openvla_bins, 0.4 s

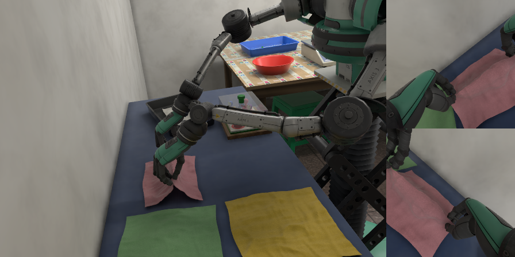R -78 77 1126, 13 91 40, -96 21 -18, 0, tips 16 40 123, 21 54 125, 4 54 125, -12 49 122, -28 50 109. L -60 136 932, 10 88 47, 99 -12 1, 1, tips 15 -40 123, 21 -53 125, 4 -59 124, -12 -52 122, -28 -54 109. Base. Camera 608, -11 -89 -44

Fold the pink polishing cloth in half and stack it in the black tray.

127 94 113 128 128 128 0 128 128 128 128 128 128 128 128 128 128 128 128 128 128 128 130 101 117 128 128 128 2 128 128 128 128 128 128 128 128 128 128 128 128 128 128 128 128 128 128
